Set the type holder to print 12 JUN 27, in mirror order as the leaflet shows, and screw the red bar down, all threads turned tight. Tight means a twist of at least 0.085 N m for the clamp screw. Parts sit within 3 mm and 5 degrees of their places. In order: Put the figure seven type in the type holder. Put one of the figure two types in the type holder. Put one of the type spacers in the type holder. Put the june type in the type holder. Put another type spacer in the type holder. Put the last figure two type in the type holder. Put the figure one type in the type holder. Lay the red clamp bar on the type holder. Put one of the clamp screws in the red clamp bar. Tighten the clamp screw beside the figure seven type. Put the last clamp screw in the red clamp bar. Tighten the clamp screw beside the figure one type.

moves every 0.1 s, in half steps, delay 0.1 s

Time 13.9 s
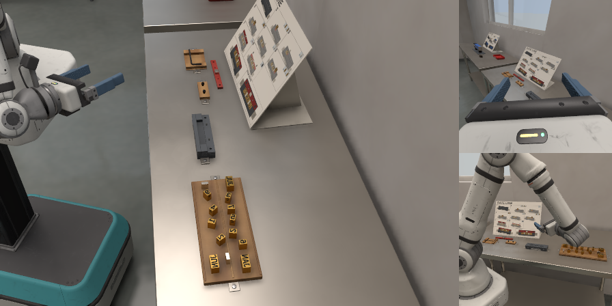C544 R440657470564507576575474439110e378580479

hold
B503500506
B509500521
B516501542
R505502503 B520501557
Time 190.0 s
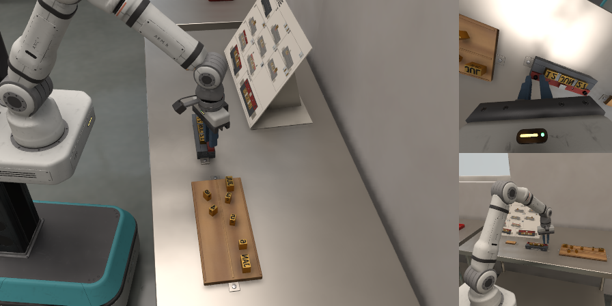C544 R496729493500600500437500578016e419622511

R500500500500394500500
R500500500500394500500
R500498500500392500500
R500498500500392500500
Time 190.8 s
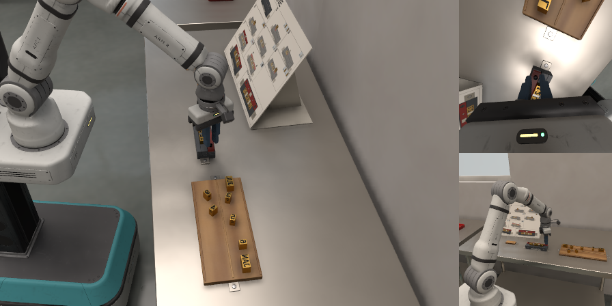C544 R496729493500600500423500436016e419622511

R500512500500436500500
R500520500
R500514500
hold
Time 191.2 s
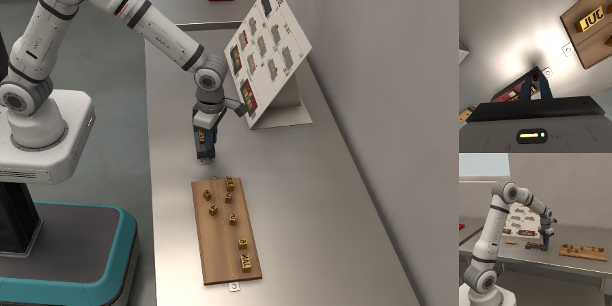C544 R496731493500600500461500408016e420623511

R500500500
R500500500500500500484
hold
hold
hold
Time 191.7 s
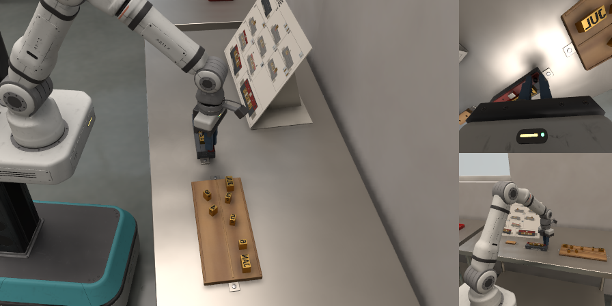C544 R497732493500600500461500408010e420623511

hold
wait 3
R500500500500544500500
R500500500500588500500
R500500500500606500500
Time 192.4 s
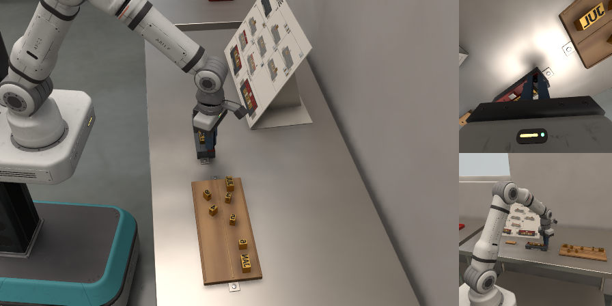C544 R496732493500600500442500418009e420623511

R500500500500606500500
R500500500500606500500
R500500500500608500500
R500500500500608500500
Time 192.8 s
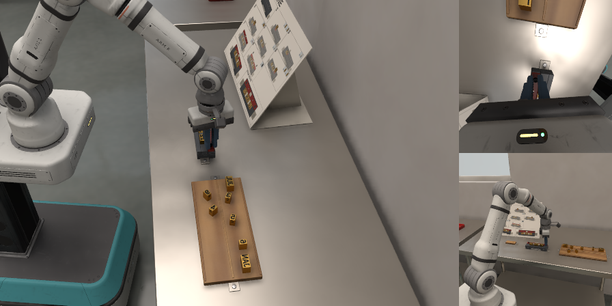C544 R496732493500600500401500483009e420623511

R500500500500608500500
R500500500500606500500
R500500500500606500500
R500500500500608500500
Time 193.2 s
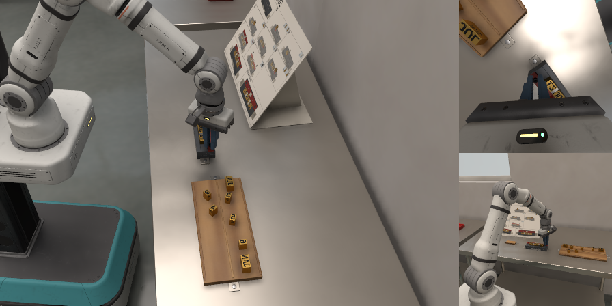C544 R496732493500600500414500550009e420623511

R500500500500608500500
R502500500500606500500
R502500500500606500500
R502500500500608500500
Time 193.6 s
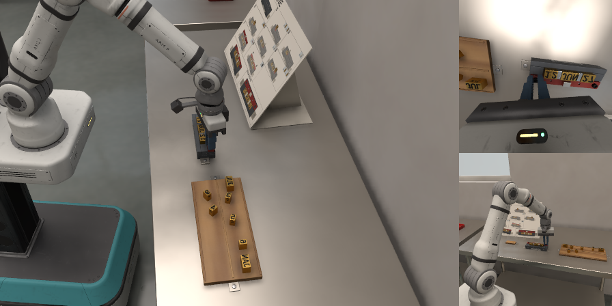C544 R496732493500600500485500599009e420623511

R502500500500608500500
R502500500498608500500
R502500500498606500500
R502500500500606500500
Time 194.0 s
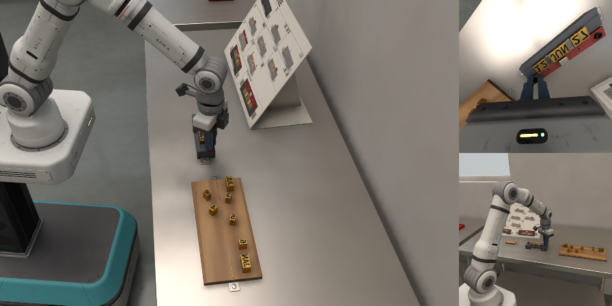C544 R496732493500600500552500585009e420623511

R500500500500608498500
R500500500500608498500
R500500498500600500510
R500500498500562500507
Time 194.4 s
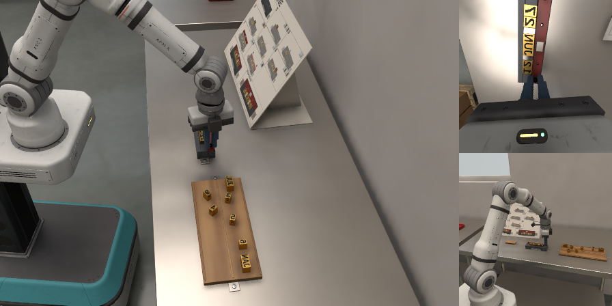C544 R496732493500600500599500514009e420623511

R500500498500524500500
hold
hold
hold
